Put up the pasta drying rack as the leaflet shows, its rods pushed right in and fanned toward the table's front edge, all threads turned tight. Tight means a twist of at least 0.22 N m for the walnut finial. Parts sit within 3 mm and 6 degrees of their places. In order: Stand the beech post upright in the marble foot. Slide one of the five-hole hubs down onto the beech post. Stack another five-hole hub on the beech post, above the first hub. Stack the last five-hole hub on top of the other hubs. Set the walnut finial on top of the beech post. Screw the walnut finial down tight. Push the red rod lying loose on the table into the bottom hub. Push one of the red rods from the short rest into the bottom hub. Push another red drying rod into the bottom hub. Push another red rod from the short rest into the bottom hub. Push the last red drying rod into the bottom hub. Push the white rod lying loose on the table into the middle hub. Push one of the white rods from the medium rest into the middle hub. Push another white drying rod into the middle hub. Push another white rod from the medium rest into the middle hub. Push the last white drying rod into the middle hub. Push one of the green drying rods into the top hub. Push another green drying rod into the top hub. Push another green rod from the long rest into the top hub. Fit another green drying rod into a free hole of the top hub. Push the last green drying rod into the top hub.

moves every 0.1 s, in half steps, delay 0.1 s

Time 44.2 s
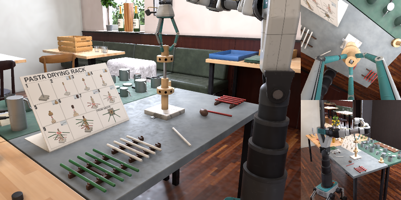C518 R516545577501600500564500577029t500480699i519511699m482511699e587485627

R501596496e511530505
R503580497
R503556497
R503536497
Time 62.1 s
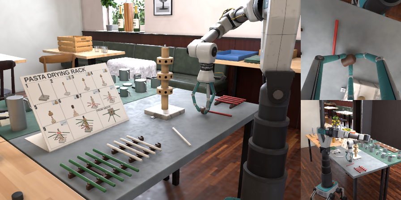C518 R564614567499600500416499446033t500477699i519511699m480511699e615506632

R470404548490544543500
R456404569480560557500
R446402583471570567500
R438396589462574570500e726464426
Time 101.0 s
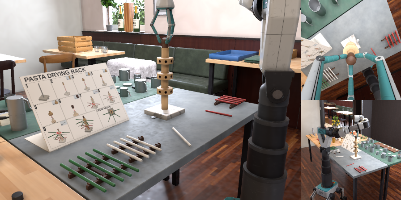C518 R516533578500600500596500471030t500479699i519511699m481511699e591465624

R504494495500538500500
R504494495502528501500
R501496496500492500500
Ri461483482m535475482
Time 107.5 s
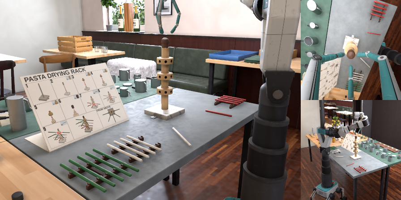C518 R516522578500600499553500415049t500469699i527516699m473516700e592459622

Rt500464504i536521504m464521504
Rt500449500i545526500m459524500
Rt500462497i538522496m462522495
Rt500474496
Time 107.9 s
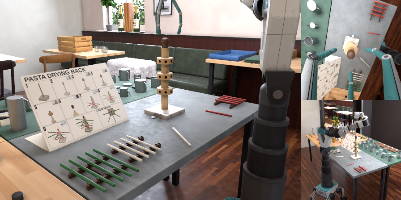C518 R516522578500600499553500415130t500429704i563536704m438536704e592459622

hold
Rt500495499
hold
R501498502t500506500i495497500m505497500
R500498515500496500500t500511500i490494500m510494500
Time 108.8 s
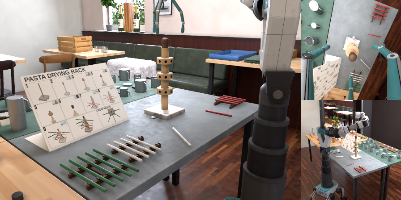C518 R516521583500600499557499418151t500417700i572542700m430541700e594461623

R491496645502454501500t500511500i490494500m510494500
R498502657500448500500t500511500i491494500m510494500
R513518649502442501500t500511500i490495500m510494500e540536519
R532536623502438501500t500511500i490495500m511494500e552540521
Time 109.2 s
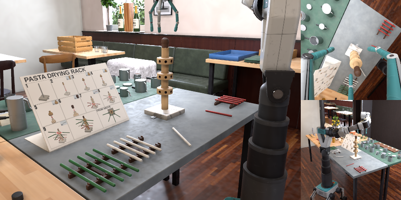C518 R514521605500600499574499433121t500433700i559534700m443533699e599465626

R557558584502436501500t500511500i490495500m511494500e568548523
R581580543502436501500t500511500i490494500m511494500
R601596503502438501500t500511500i490494500m510494499
R609606472502442501500t500512496i490494499m510494489
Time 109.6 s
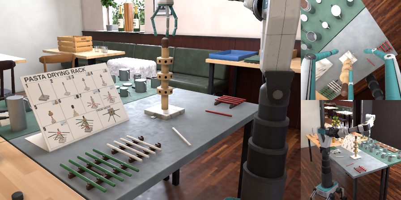C518 R523532622500600499594500467087t500449700i545526700m458524699e613475630

R613608451502448501500t500512485i490494488m510494479
R614610442500450500500t500512474i490494478m510494471
R611612437500452500500t500511474i490494471m509495480
R609614435498452499500t500511484i491495480m509495490
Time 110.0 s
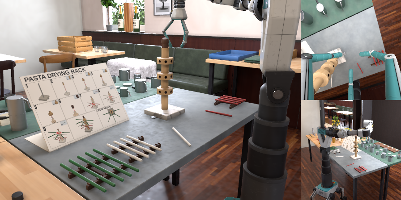C518 R539548617500600501600500493056t500465683i531518687m472516677e626485632

R604618433498452499500t500511494i491495491m508495498
R596622431498450499500t500506499i492495499m505497500
R589624427500450500500t500505500i496497500m503498500
R581628425500450500500t500502499i498499499m502499499
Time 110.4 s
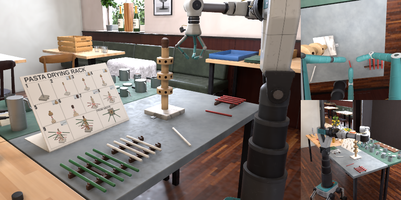C518 R556567607500600500598500521030t500478668i519511668m482510668e642497630

R573630423500452500500t500507497i494497496m508496496
R567634423501452498500t500501500i499500500m501500500
R561636422500452500500i500500501m498501501e498494501
R557636420500450500500m496502502e473488509
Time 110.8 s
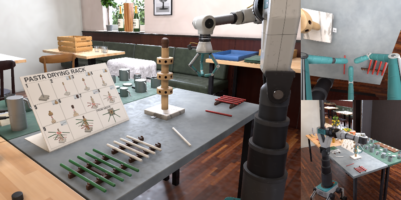C518 R569589595500600501588500547018t500484666i514508666m488507665e649501628

R555632422498452499500
R550622425498456499500
R543606435498464499500e436512513
R533582447499472502500e446520508
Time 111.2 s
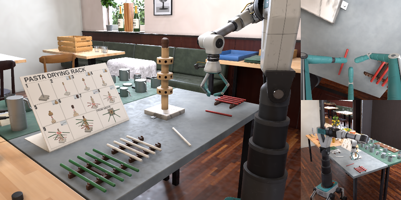C518 R579614582501600501570499571024t500481667i516509667m484509667e637500631

R525558461499480502500
R515534475499486502500
R508518486
hold
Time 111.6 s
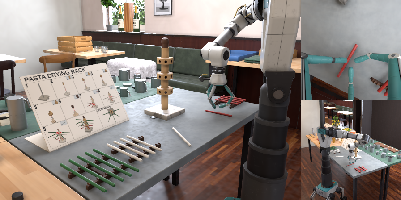C518 R582623576500600501562500578024t500481667i516509667m484509667e632503632

hold
hold
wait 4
R501504498
R501512498
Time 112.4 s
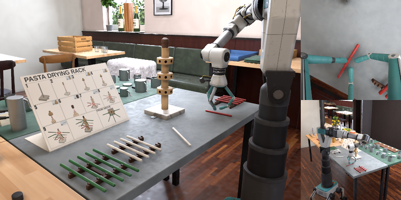C518 R582624575500600500561500579024t500481667i516509667m484509667e631503632

R499522498
R499528498t500503500i498499500m502499500
R499526498t500505500i496498500m504498500
R501520498t500505500i496497500m504498500
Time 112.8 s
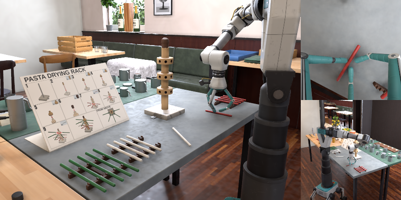C518 R582628575500600500561500579019t500484667i514508667m486508667e627505632

Rt500505500i496497500m504498500
R501504498t500505500i496498500m504498500
Rt500499500i496498500m504497500
Ri496497500m504497500
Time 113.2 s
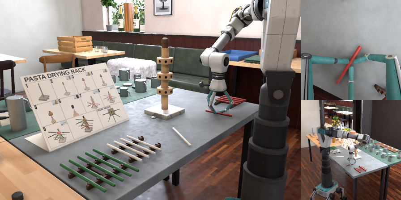C518 R582630575500600500561500579012t500488668i510507668m489507668e626505632

Ri496496500m504497500
R501500498i496496500m499499500
Ri496496500
Ri495496499
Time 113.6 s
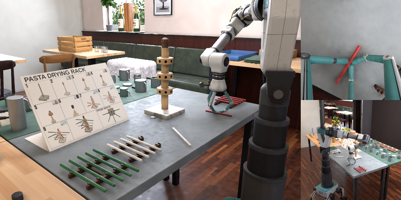C518 R582630576500600500561500579009t500486667i507505668m492506668e627505632

Rt500502499i498498498m503498498
Rt500505497i495496495m507496496
R501494498t500508496i492494494m510494495
R501482498i492494494m508495495
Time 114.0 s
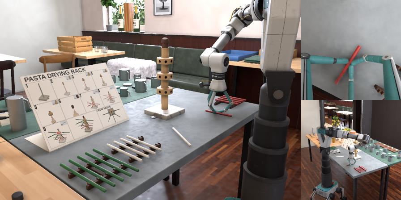C518 R582630576500600500561500579005t500486667i504504667m494504666e627505632

R496462493t500508496
R487440486m507495496
R469424469i493494495
R446418448
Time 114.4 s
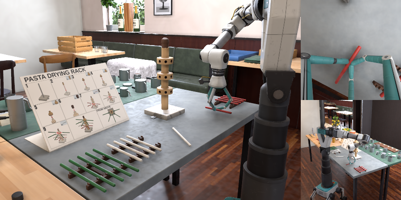C518 R581624575500600500561500579004t500487666i504504667m495504666e629504632

R422416429501496498500
R407414418499492498500
R397410413497480497500
R394408417497466497500
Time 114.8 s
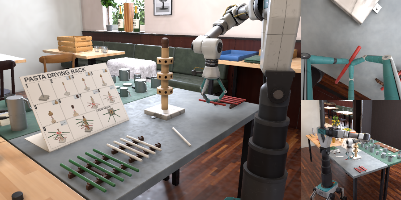C518 R568610564500600500559500581004t500487666i504504667m495504666e616503632

R391406420495450496500
R390404424493440494500e368462467
R384410426491432495500e379456464
R376418432489426495500e387464458
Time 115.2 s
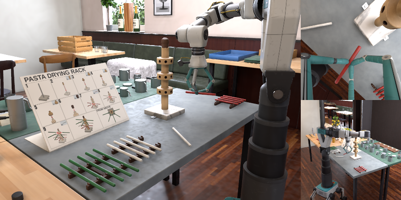C518 R548594550504600497530501595004t500487666i504504667m495504666e586498627

R365440442487420496500e395476452
R353464453485414496500
R346490472484412498500
R343512492482412499500
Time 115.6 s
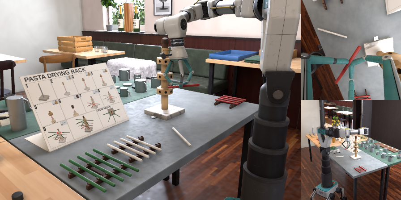C518 R525586542509599493484509598004t500487666i504504667m495504666e567495618

R349530512483416501500
R358544531482424503500
R376548542484434504500
R398548544487446503500
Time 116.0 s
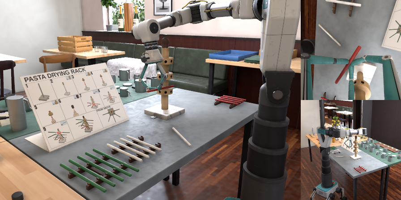C518 R504591544514598488448517583004t500487666i504504667m495504666e559500612

R430542543491460504500e477526477
R464538540495474503500
R491530533497484503500
R506520524
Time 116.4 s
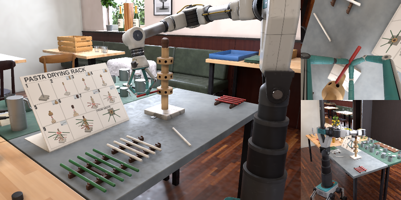C518 R493598551516598486431521569004t500487666i504504667m495504666e554505607

R508510515
R505504504501500502500
R504500499
hold
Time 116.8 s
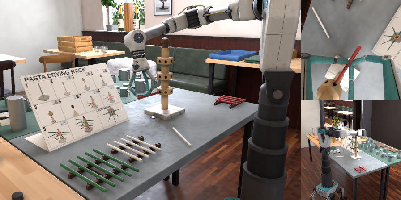C518 R493601554515598486429521567004t500487666i504504667m495504666e556506609

hold
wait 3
R503496497500498500500
R505496495500496500500
R507496498500494500500
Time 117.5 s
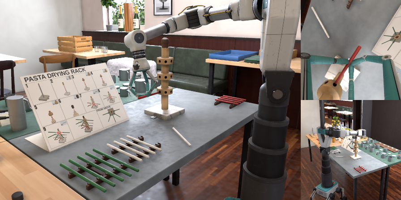C518 R494601554515598486429520567004t500487666i504504667m495504666e556506609

R508496500
R510496503
R507498504
R507498504
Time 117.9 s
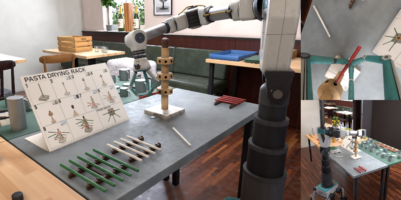C518 R495600554516598486427521565004t500487666i504504667m495504666e556506609

hold
R508498502
R509498505
R510496507
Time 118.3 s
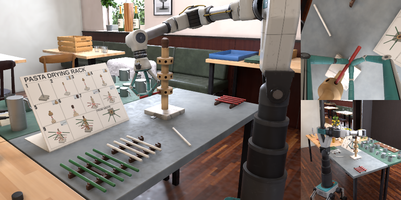C518 R496600555516598486427521565004t500487666i504504667m495504666e557506610

R510496509
R510496509
R510498509
R512498510
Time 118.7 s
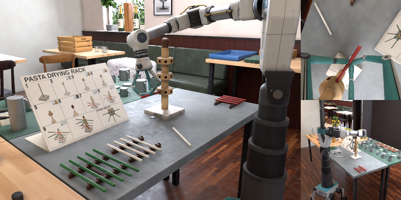C518 R497600557516598486427521565004t500487666i504504667m495504666e559506612

R512498508
R512498508
R510498507
R509498507
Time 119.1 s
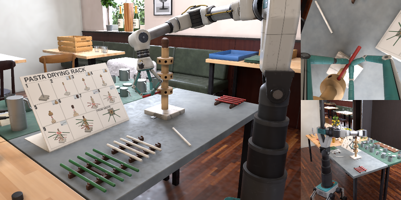C518 R499600558515598486427521565004t500487666i504504667m495504666e561506613

hold
Rt500507497i492494494
hold
hold
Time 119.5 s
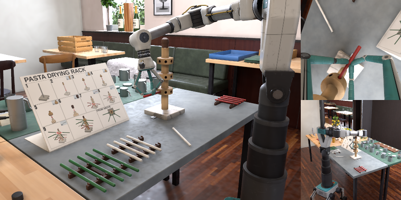C518 R500600559516598487427521565004t500487666i504504667m495504666e562505614

R502496499t500503499i496497497m504497498
Rt500500499i499500500m501500500
R502494499t500499500i501500500m499500500
R501492498t500499500i501501500m498501500
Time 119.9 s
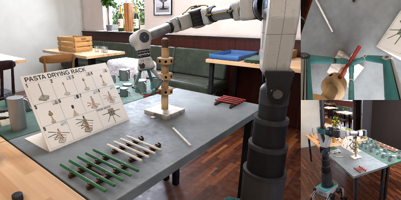C518 R500600559516598487427521565006t500485667i505505667m495505667e562505614

R499482498t500498500i502501500m498501500
R495470495t500497500m497501500
R499454483500498500500t500494500i510505500m492504500
R507444467500496500500t500496501i509504500m492504501
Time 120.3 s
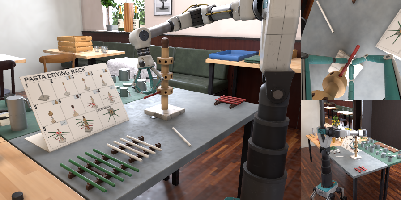C518 R499597559515598487427521565012t500482667i507506667m492506667e562505614

R528448437501490502500t500499501i507503500m494503501
R550458410503486503500t500502500
R577470395505482504500t500502500i501500500e488478492
R599474399507482504500m499500500
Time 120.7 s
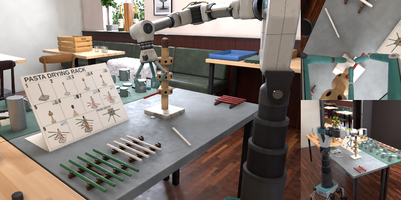C518 R504590549515598488423519561024t500481667i516510667m484510667e561501613

R621478430507480504500
R640480466505480504500
R652486507505480504500
R658490536505480504500
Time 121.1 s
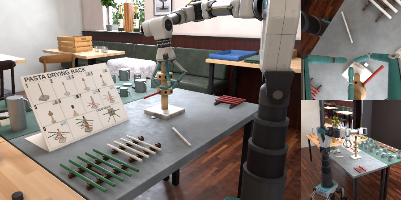C518 R523587539513599494416514553025t500481667i516510667m484510668e562498614

R657498556506480502500e620490569
R653508570506480502500e636496565
R644520579506480500500e647498560
R636534587506482500500
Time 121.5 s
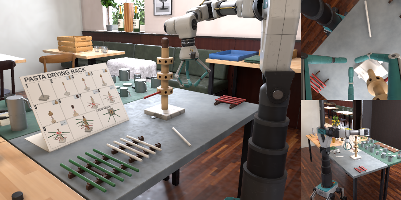C518 R548587549511599498411510544025t500481667i516510667m484510668e579496624

R627546596506482500500
R619554602506482500500
R612560606508482500500
R609562607508484500500
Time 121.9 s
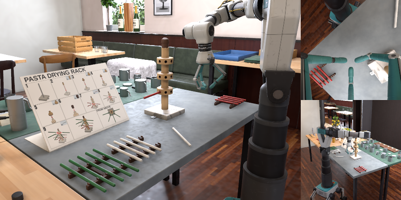C518 R568595565510599502406509534025t500481667i516510667m484510668e607498632

R609564609506486500500
R609564609506488502500
R611564610506490502500e698490445
R609564607506490502500e677484439
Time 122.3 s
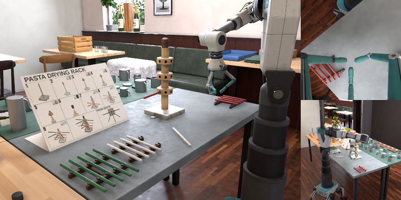C518 R586606584509599506404507527025t500481667i516510667m484510668e640499630

R605562602504492499500e649484435
R596556595504492499500
R580546578
R562534561e547470472
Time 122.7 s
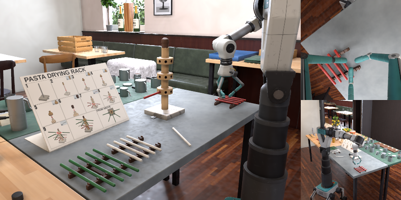C518 R602616601509599508403507523025t500481667i516510667m484510668e666497621

R539522538502498501500e520474487
R523512521
R510506509
hold
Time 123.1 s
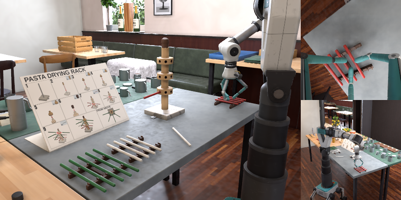C518 R609620607508599509403506521025t500481667i516510667m484510668e671493617

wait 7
R499498498
hold
hold
R497504497
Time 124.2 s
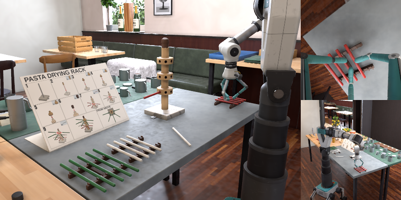C518 R609620608508599509403506521025t500481667i516510667m484510668e671493617

R497512497500498500500
R497522497
R497528497t500503500i498498500m502498500
R499526498t500505500i496497500m504497500
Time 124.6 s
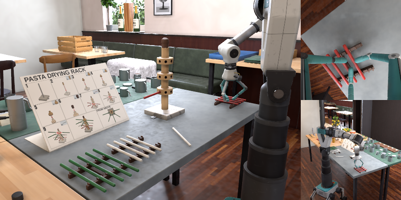C518 R609623608508599509402506521024t500481667i516510667m484510668e670493618

R499520498t500505500m504497500
Rt500505500i496498500m504498500
Rt500505500i496498500m505498500
Rt500505500i500501500
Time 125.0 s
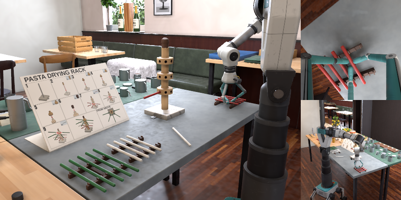C518 R609626608508599509402506521013t500488668i512507668m488506668e666494620

Rt500505500m505498500
R499500498t500506500m505498500
Rt500506500i500499500m505498500
Rt500501500m505497500
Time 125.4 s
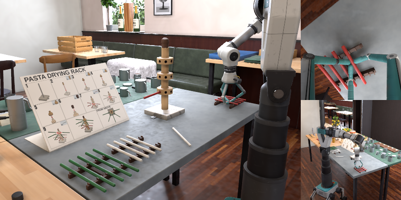C518 R609626608508599509402506521006t500494669i514509668m494503668e666494620

Rt500502498i497498499m502499498
Rt500505496i493496497m505498496
Rt500509494i490494494m508497494
R501496498t500507495i491494495
R501486498t500505497i493495496m505498497
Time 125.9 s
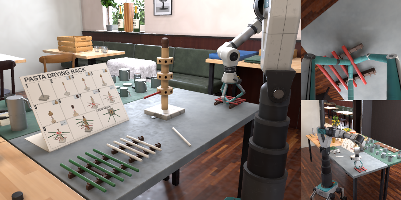C518 R609626608508599509402506521004t500495667i513508667m495502667e666494620

R499474496m505497497
R491456489501502502500
R479444480501504504500
R454446462500510508500
